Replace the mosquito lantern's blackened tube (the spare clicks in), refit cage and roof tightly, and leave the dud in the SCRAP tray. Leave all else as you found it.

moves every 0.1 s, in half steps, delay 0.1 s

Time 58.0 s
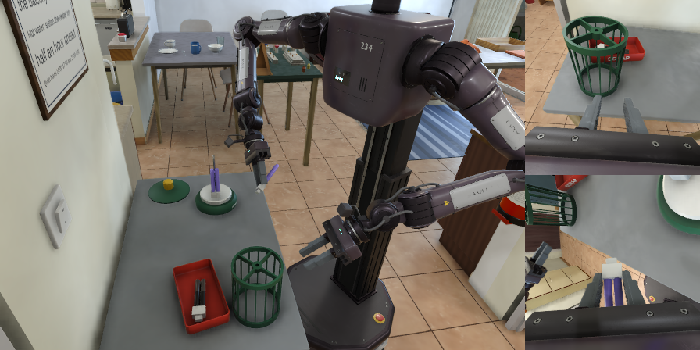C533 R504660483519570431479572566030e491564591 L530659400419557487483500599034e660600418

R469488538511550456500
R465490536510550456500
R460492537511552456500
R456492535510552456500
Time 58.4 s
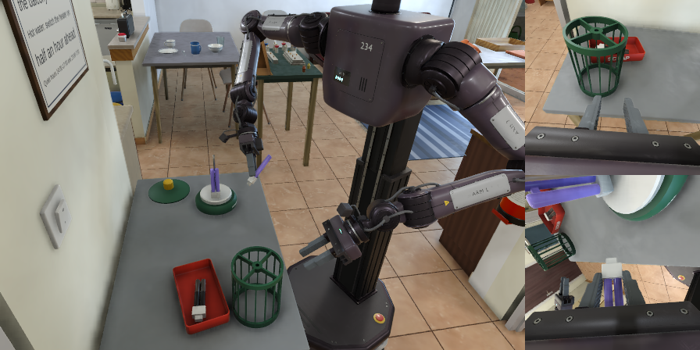C533 R496658491515569430531564570030e497560597 L530659400419557487483500599034e660601418

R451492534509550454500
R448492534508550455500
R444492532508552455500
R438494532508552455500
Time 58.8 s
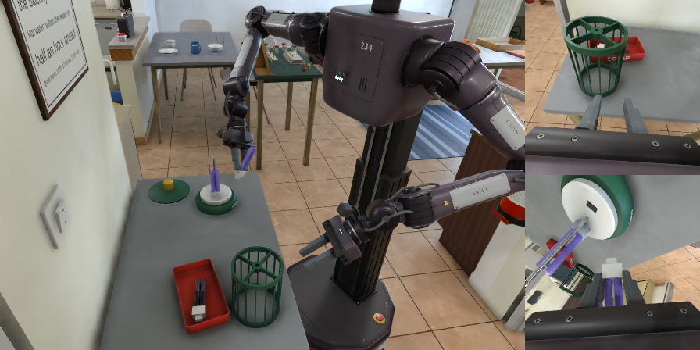C533 R484656498512569429574542553030e501558600 L530659400419557487483500599034e660601418

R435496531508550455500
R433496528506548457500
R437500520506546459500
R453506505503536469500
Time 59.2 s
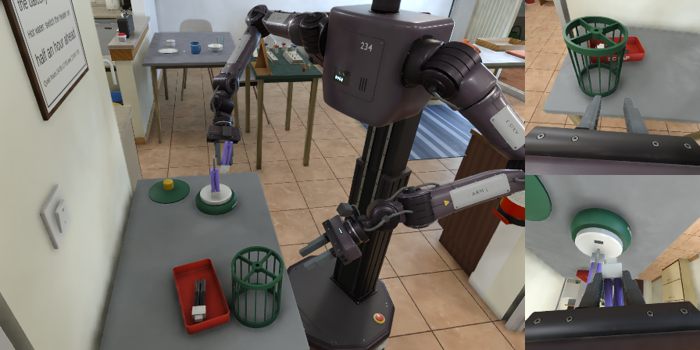C533 R469656504508569429597511522030e500557600 L530659400419557487483500599034e660601418

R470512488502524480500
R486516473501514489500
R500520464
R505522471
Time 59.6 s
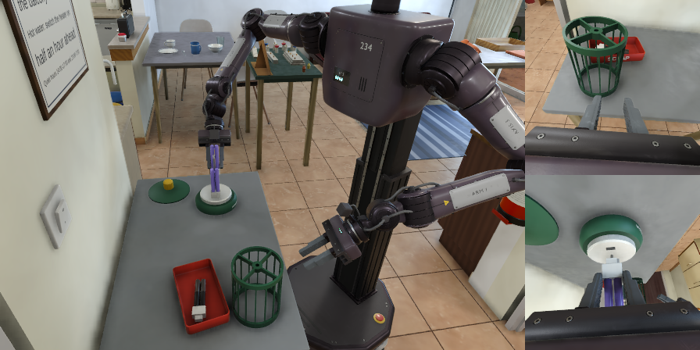C533 R465659501507569428599501510030e497560597 L530659400419558487483500599034e660601418

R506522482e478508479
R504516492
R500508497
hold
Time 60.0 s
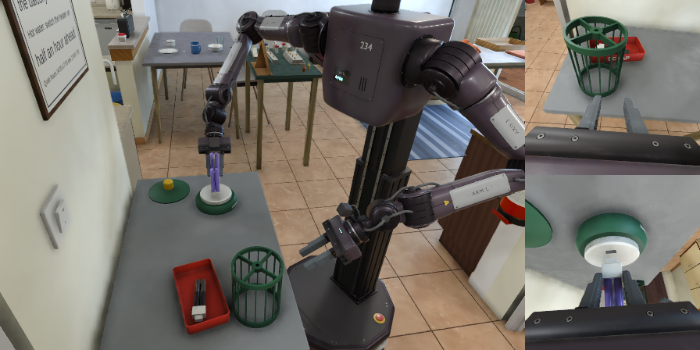C533 R465663497507569428599501510030e492562593 L530659400419558487484500599034e660600418

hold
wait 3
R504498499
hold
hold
